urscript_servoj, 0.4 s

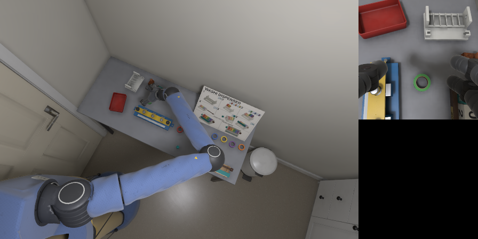R joints 56 69 -79 101 -40 6 145, 740 -383 164, 30 53 -79, 87 -49 0, 83, tips 0 -54 176, 15 52 178, -15 52 178. Torso joints 914. Base. Camera 138 -587 1593, 29 -2 -96, 4 -100 3
servoj([0.9815, 1.2098, -1.3786, 1.7637, -0.6998, 0.1012, 2.5273])
rq_move(115)
set_thumb([0.000, -0.054, 0.176])
set_index([0.015, 0.052, 0.178])
set_middle([-0.015, 0.052, 0.178])
set_torso([0.914])
set_base([0.000, 0.000, 0.0000])

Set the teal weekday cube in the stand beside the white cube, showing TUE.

servoj([0.9914, 1.2236, -1.3955, 1.8529, -0.6879, 0.0554, 2.5792])
rq_move(114)
set_thumb([0.000, -0.054, 0.177])
set_index([0.015, 0.053, 0.178])
set_middle([-0.015, 0.053, 0.178])
set_base([0.000, 0.000, -0.0001])
